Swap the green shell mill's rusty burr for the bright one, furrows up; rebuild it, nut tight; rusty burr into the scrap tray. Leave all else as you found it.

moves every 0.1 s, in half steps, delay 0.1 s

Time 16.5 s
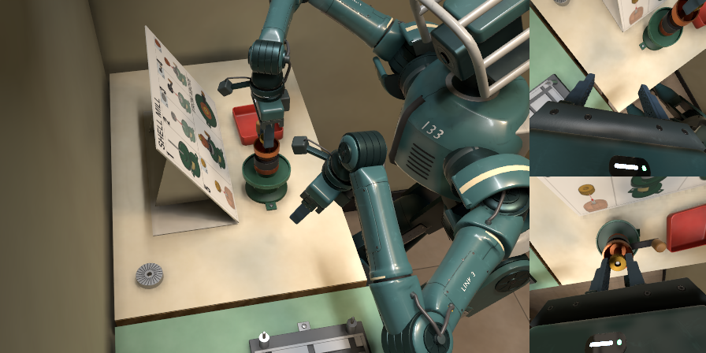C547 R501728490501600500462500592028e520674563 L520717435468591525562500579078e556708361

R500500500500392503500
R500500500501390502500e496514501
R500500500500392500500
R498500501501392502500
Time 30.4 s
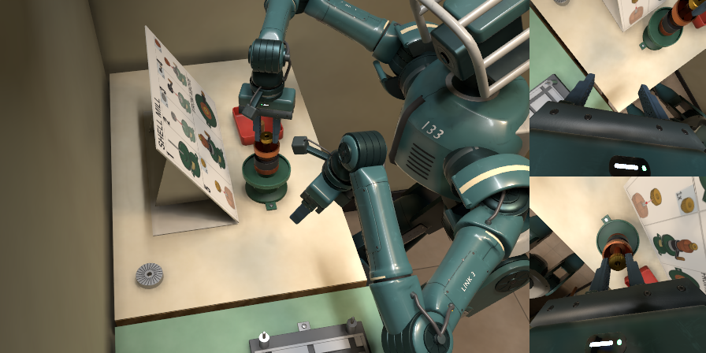C547 R501727490500600500400500499028e517681563 L520717435468591525562500579078e556708361

R500500500498390501500
R500500500498390501500
R500500500501390502500
R500500500501392502500e496510498
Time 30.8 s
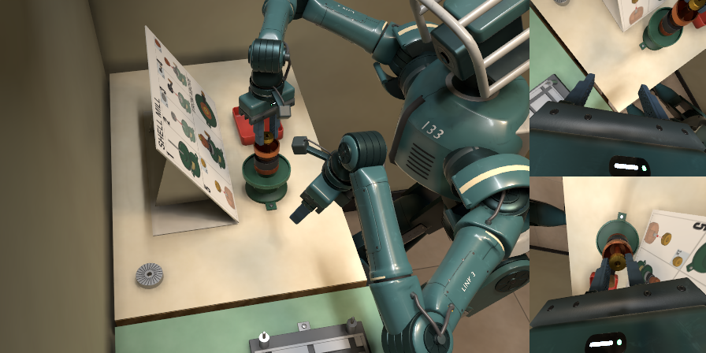C547 R501727490501600500431500428028e515685563 L520717435468591525562500579078e556708361

R500500500500390500500
R500500500500392500500
R500500500500392500500
R500500500500390500500
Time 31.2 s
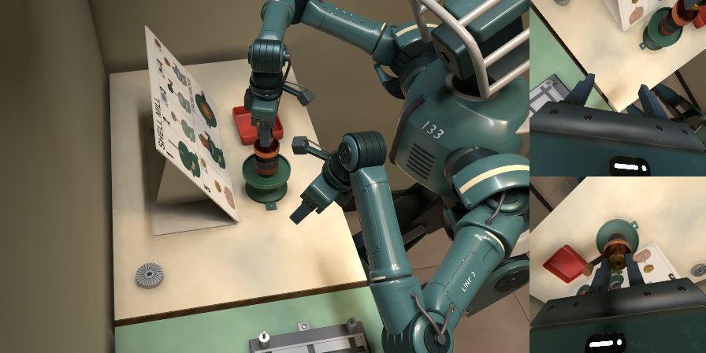C547 R501727490500600500503500400028e514688562 L520717435468591525562500579078e556707360

R500500500498392501500e498510501
R501500502498392501500
R501500502501392502500
R501500502501398502500
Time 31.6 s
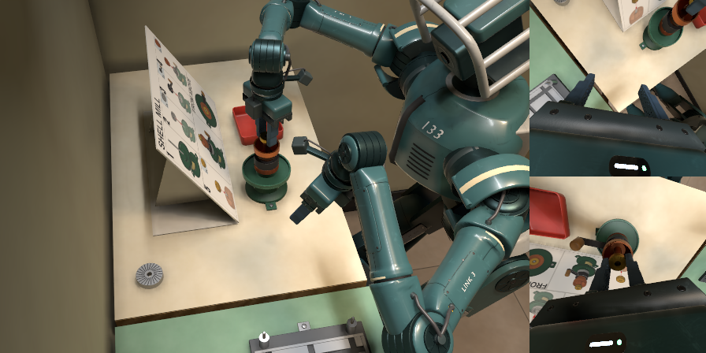C547 R501727490500600500572500431028e514690562 L520717435468591525562500579078e556708360

R501500502500434500500
R501500502500474500500
hold
hold
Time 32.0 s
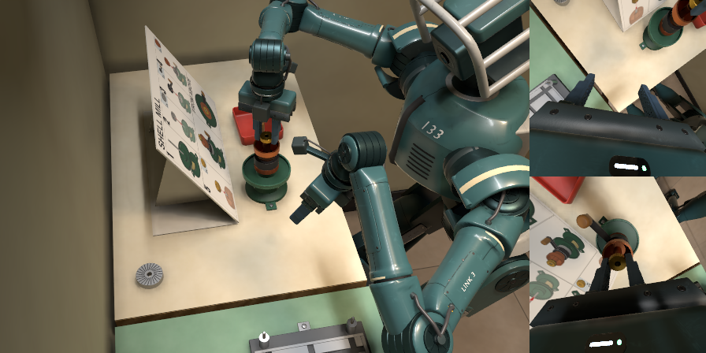C547 R501727490500600499594500465028e513692562 L520717435468591525562500579078e556707361

R500500503502510499510
R500500503502522499500
R500500500500556500500
R500500497500588500500e504482502
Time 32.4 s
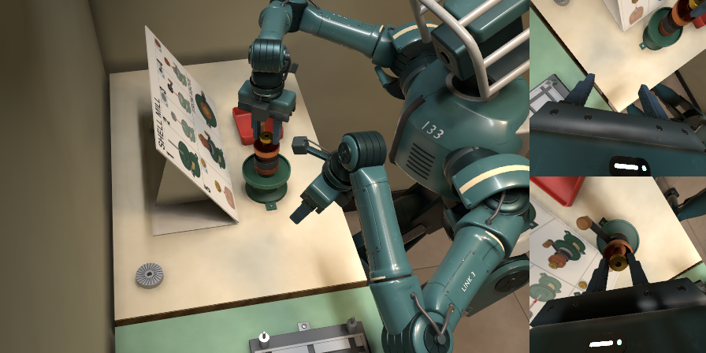C547 R501727490500600500589500454038e514691562 L520717435468591525562500579078e556708361

R500500500500602500500
R500498500500604500500
R500500500499606498500
R500500500499606498500
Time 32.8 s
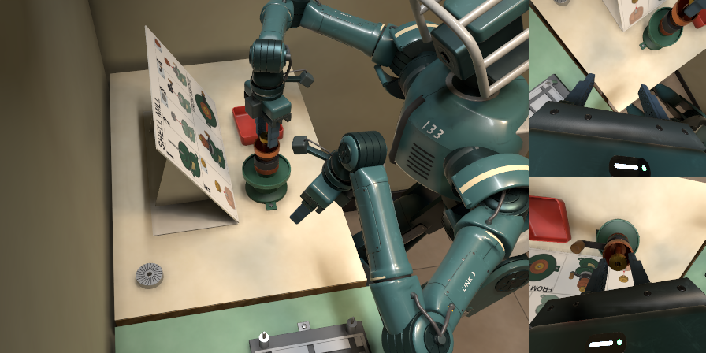C547 R501727490500600500535500406038e514688562 L520717435468591525562500579078e556707361

R500500500499608498500e506482501
R500500500500604500500
R500500500500604500500
R500500500500606500500
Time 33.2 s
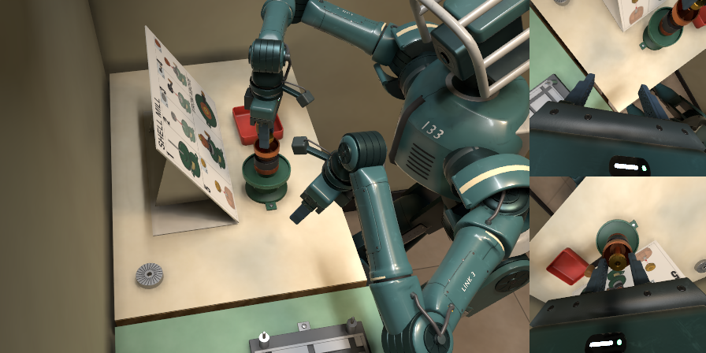C547 R501727490500600500459500409038e515685563 L520717435468591525562500579078e556708360

R500500500499606498500e507482502
R500500500499606498500
R500500500500606500500
R500500500500604500500
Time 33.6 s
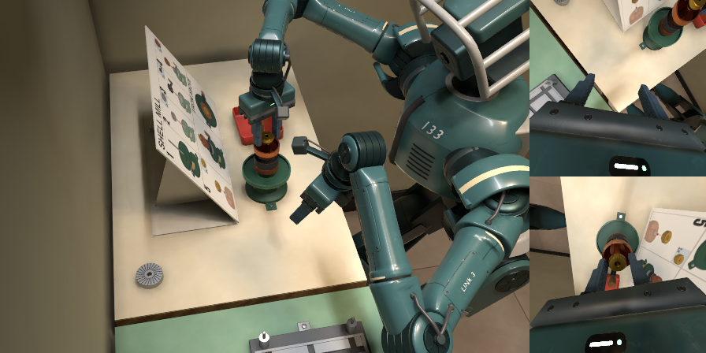C547 R501727490501600500407501464038e517681563 L520717435468591525562500579078e556708361

R502500499500606500500
R500500500500606500500e508478501
R500498500500606500500
R500498500500606500500
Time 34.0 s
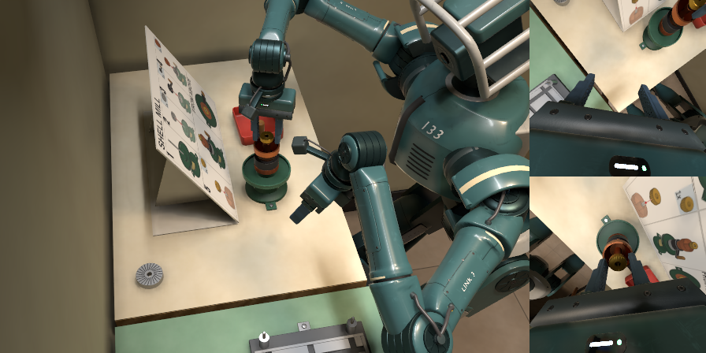C547 R501727490500600500408500539038e518677563 L520717435468591525562500579078e556708361

R500500500499606498500
R500500500500606500500
R500500500500606500500e510476500
R500500500500606500500
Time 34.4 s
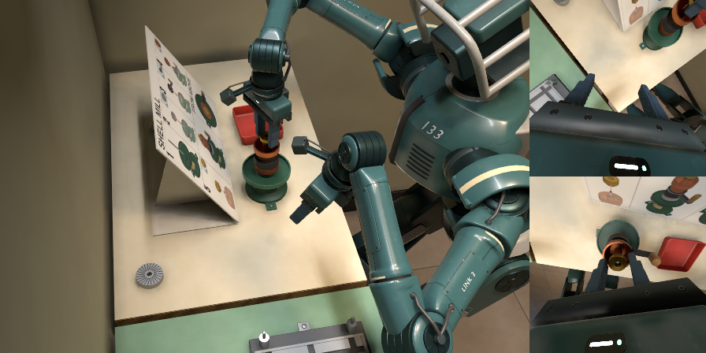C547 R501727490500600500461500592038e520674563 L520717435468591525562500579078e556708361

R500500500500606500500
R500500500500606500500
R502500499500606500500e513476497
R502500499500606500500
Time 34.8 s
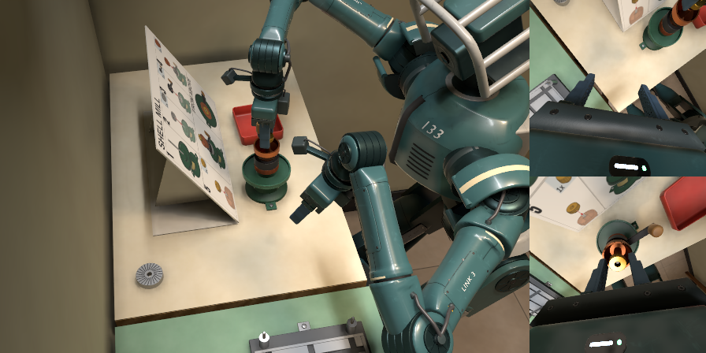C547 R501727490500600500537500593038e522669562 L520717435468591525562500579078e556708361

R500500500499606498500
R498500501499600498477
R500500500500568500500
hold
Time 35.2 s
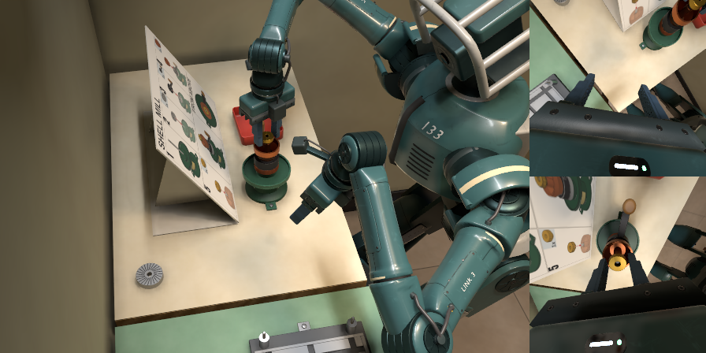C547 R501727490501600500590500545029e524665561 L520717435468591525562500579078e556708361

R500498500500468500500
R500498500500420500500e492512503
R500498500498396501500
R500498500498390501500
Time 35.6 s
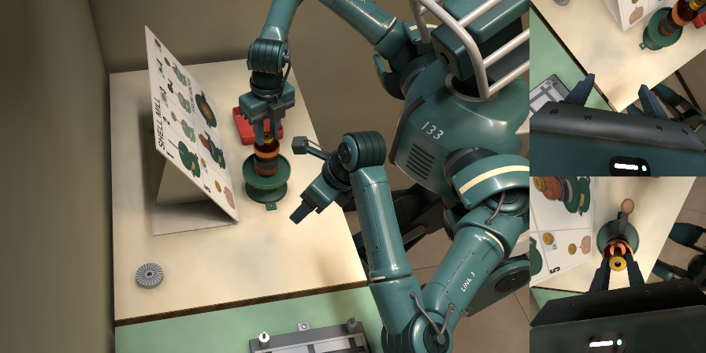C547 R501727490500600500571500570028e522668562 L520717435468591525562500579078e556707361

R500498500501392502500
R500498500501390502500
R500498500498392501500
R500498500500392500500e494516502
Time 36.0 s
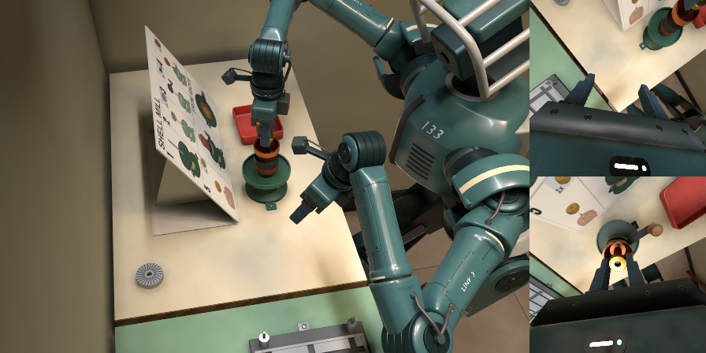C547 R501727490500600500500500600028e520673563 L520717435468591525562500579078e556708361

R500498500500390500500
R500498500498390501500
R500498500498392501500
R500498500501394502500e493514501
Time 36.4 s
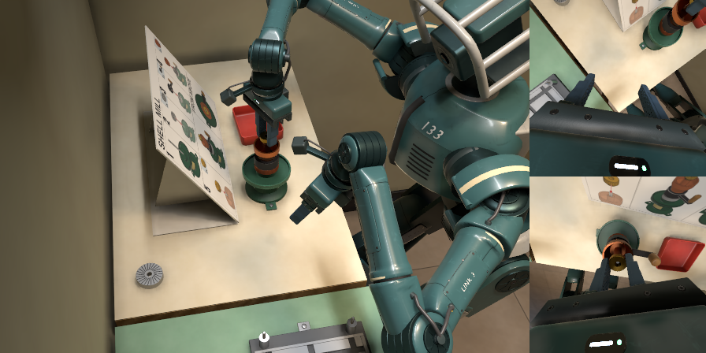C547 R501727490500600500429500570028e518677563 L520717435468591525562500579078e556708361

R500498500501392502500
R500498500500390500500
R500498500500390500500
R500498500500392503500e496512498
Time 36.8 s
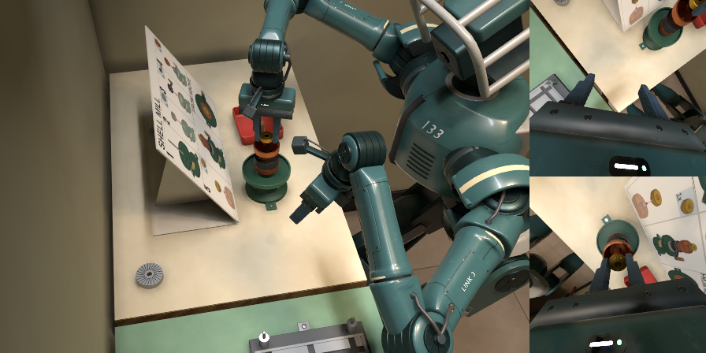C547 R501727490501600500400501499028e517681563 L520717435468591525562500579078e556707360

R500498500500392503500
R500498500500392500500
R500498500500392500500
R500498500500390503500e496512498
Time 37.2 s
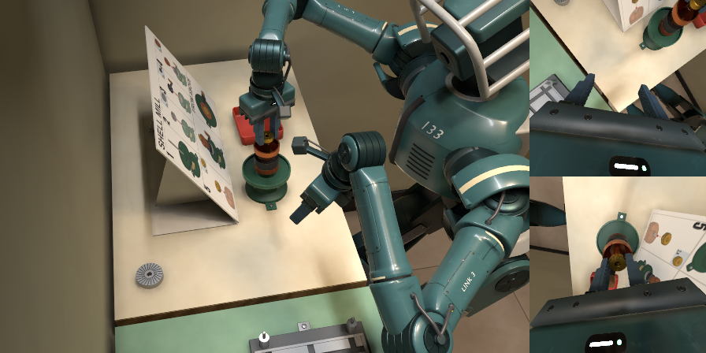C547 R501727490501600500430501428028e515685563 L520717435468591525562500579078e556708361

R500498500500390503500
R500498500500390500500
R500496500500390500500
R500496500500392500500e497510500
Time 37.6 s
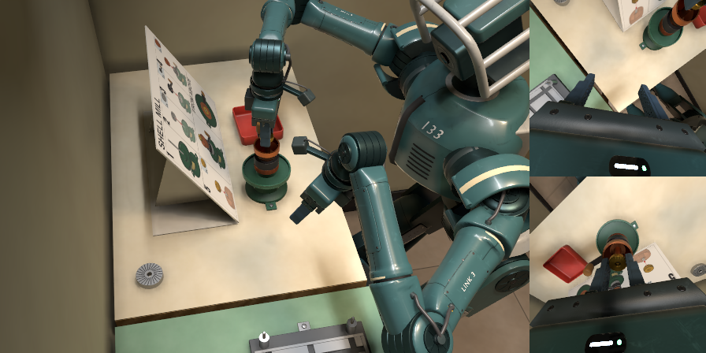C547 R501727490500600500502500400028e514688562 L520717435468591525562500579078e556708361

R500496500500390500500
R500500500500390500500
R500502500501390502500
R500500500501398502500e498508501
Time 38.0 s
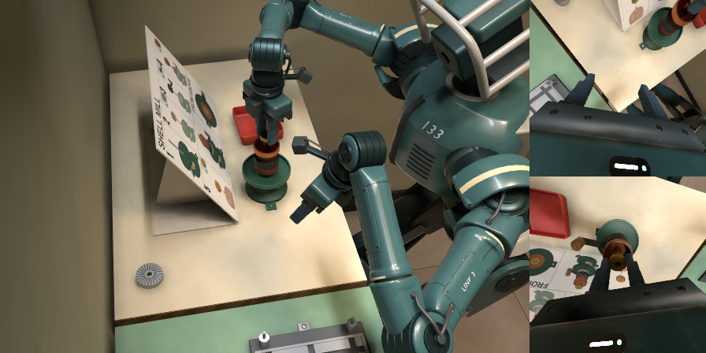C547 R501727490501600500573499431028e514691562 L520717435468591525562500579078e556708361

R500498500500434500500
R500496500500476500500
hold
hold
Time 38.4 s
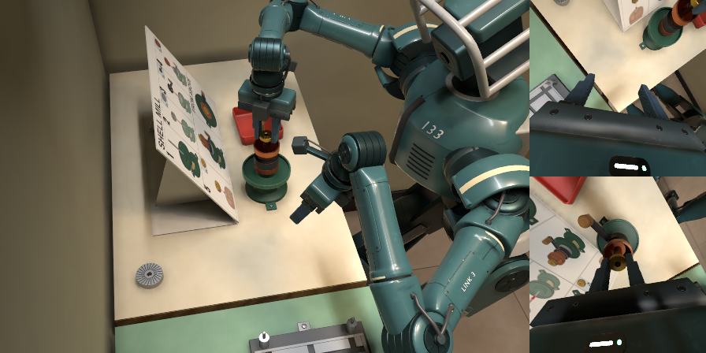C547 R501726490500600500593500464028e514691561 L520717435468591525562500579078e556708361

hold
R500492500 L491502525e486480511
R501482504 L484504551e464474528
R500470523500508500500 L476504580e442476553
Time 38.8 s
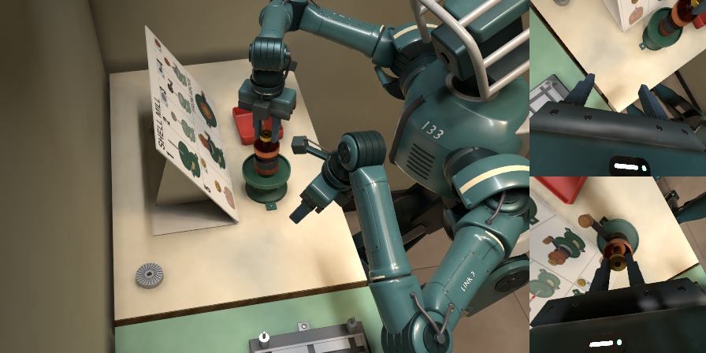C547 R501725490500600500593500464028e514690561 L519718438468591525562500579078e553705363

R498464547500516500500e521476537 L470506595
R499476577500526500500e538476569 L465506605
R500494601499534498500e549494589 L465506608
R499508610499536498500e553514591 L467506607500500500500
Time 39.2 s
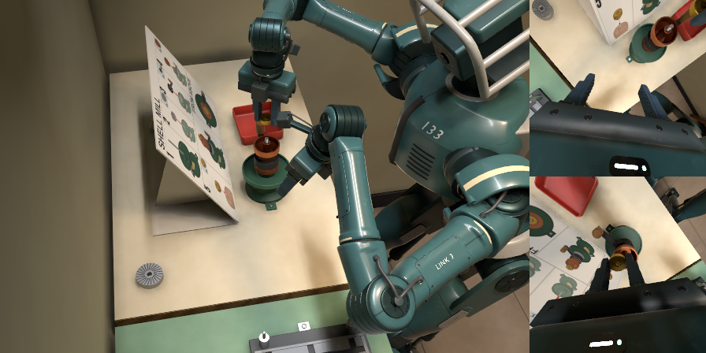C547 R501720502500600500587500452028e521686574 L512719458468591525562500579078e538701380

R499516612500538500500e558524587 L467506607
R498526608502536499500e560530580 L466506603
R499536602502534499500e564528572 L467506594
R499546600502534499500 L473504576
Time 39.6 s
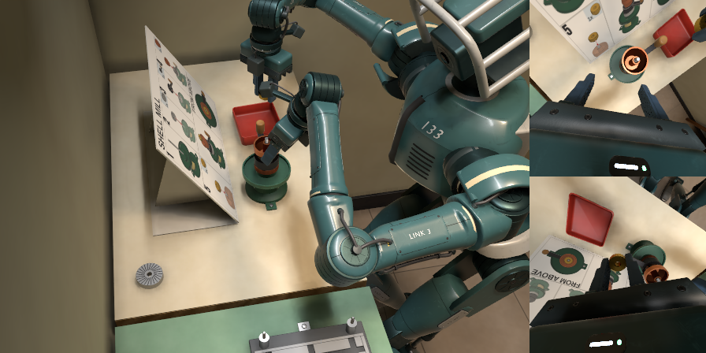C547 R501724525501600499571499430028e534692592 L505720480468592524562500579078e529698400

R499552597501534502500 L482502555
R500556594500532500500 L491500527
R498558592500532500500
R497558594500532500500
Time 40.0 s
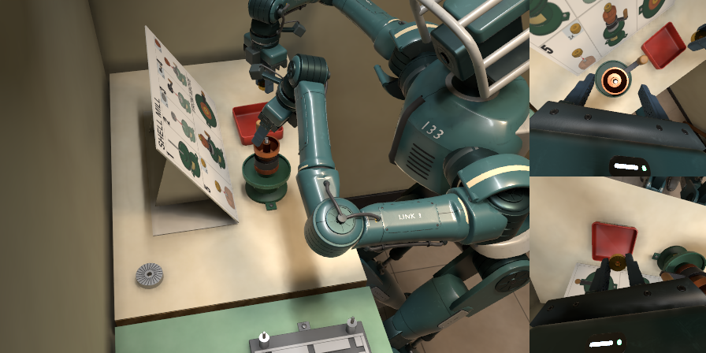C547 R501735546501600499552499415028e549700603 L502721490468591525562500579078e528697407

R498558592501532502500 L500500500
R500558594500532500500
R498558592500530500500
R499564580502526499500
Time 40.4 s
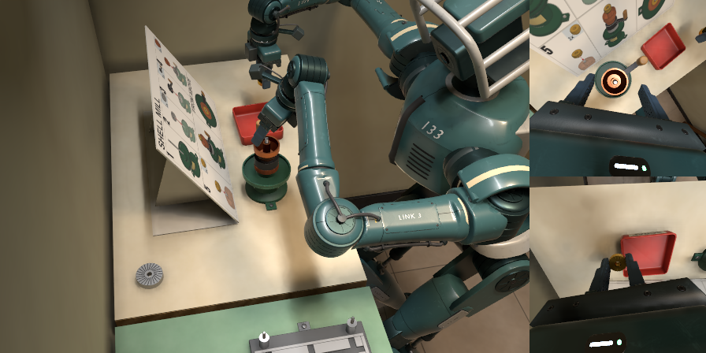C547 R501748566500600499531499405028e563704609 L502721490468591525562500579078e528698407

R499572564503522500500
R498568537501512502500
R500554513
R500536500500500500500
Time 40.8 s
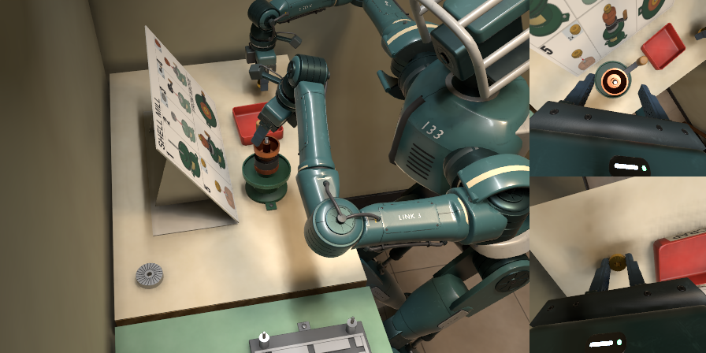C547 R500762577500600500519500402028e567705611 L502721490468591525562500579078e528698407

R499522498
hold
hold
R500502500500500500521 L496526501
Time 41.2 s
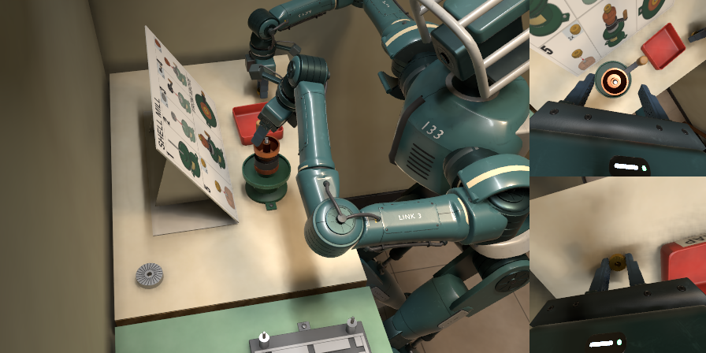C547 R500766577500600500519500402028e567705611 L502721490468591525562500579078e528698407

R500500500 L493550501
L494558499
R500494500 L497550500
R502476499 L500536500
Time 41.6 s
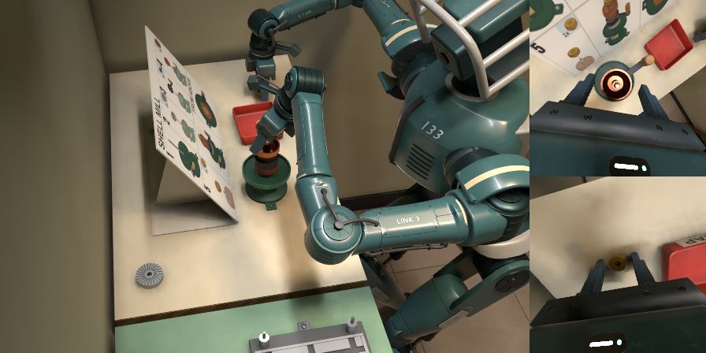C547 R500766577500600500519500402049e567705611 L501731490468591525562500579078e528704405

R502456499 L500522500500502500465
R500436500
R500428500 L500502500
R500438500
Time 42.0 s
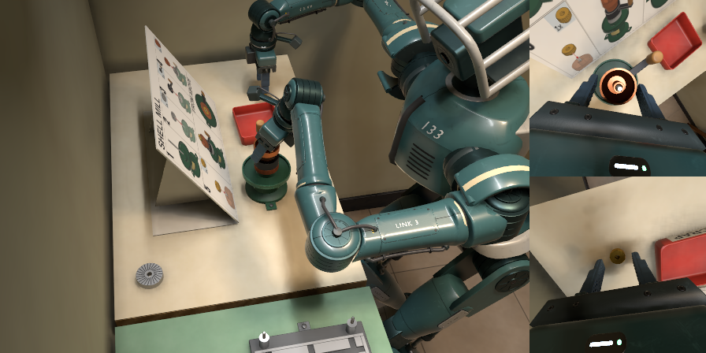C547 R500756577500600500519500402049e567704611 L501735490468591525562500578059e528705405

R500456500
R500476500
R500492500
hold
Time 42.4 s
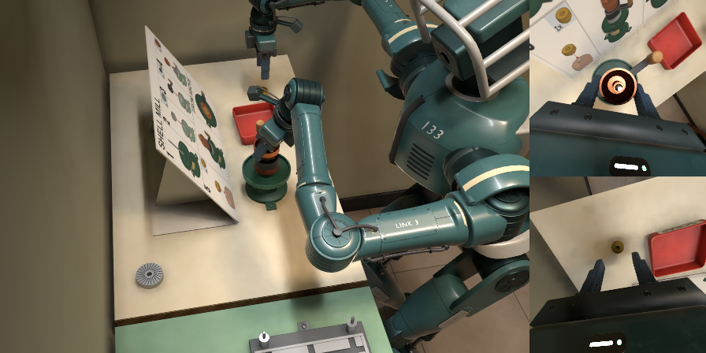C547 R500747577500600500519500402049e566704611 L501735490468591525562500578057e528705405

hold
R500500500500540500500 L500478500
R500500500499582498500 L500452500
R500500500499600498500 L500430500
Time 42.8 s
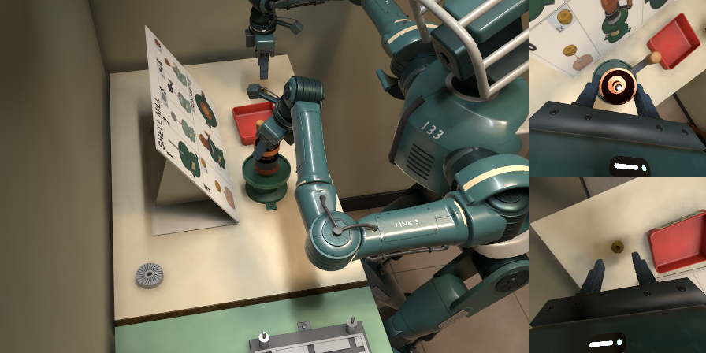C547 R500747577500600500490500400049e566704610 L501730490468591525562500578057e528703405

R500500500500600500500 L502428496
R500500500500602500500 L510438474
R500500500498600501500 L519458447
R500500500498602501500 L527484421
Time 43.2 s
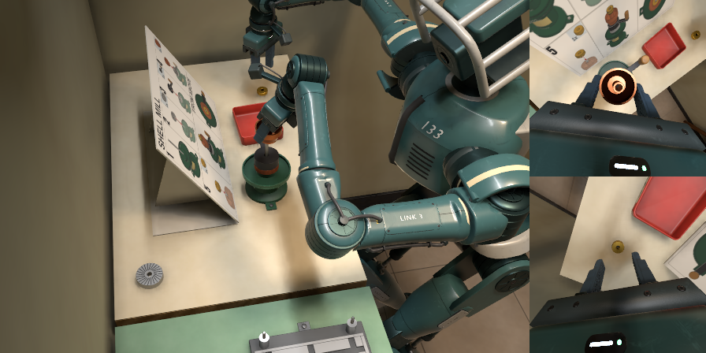C547 R500748577500600500426500433049e566704610 L503718485468591525562500578057e529696402

R500500500500600500500 L533510409
R500500500499600498500 L536532403
R500500500499600498500 L534550410
R500500500500600500500 L528570425
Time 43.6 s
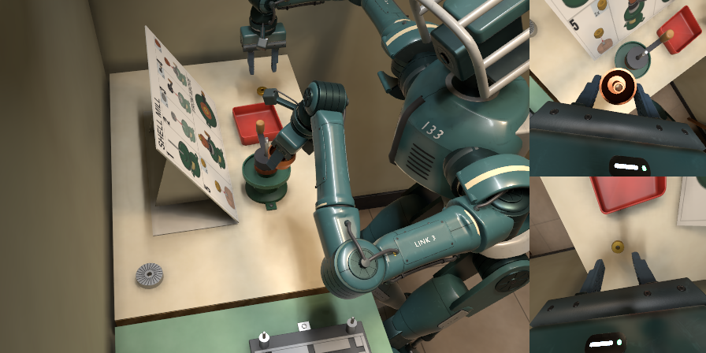C547 R500748577500600500400500500049e566704610 L510723465468591526562500578057e536703383

R500500500500600500500 L522584440
R500500500500600500500 L519596452
R500498497498594501527 L515600461500498500500
R499484486494564505500 L511602469
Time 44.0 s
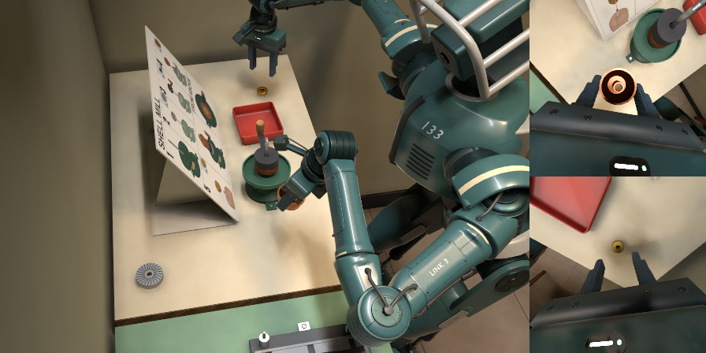C547 R500747577500600500424500565051e566704610 L514742455468591525562500578057e546715371

R499466473490532510500 L510598477
R500448457486518518500 L507582487
R498436446483516523500 L504562495
R497428441481516525500 L502540499
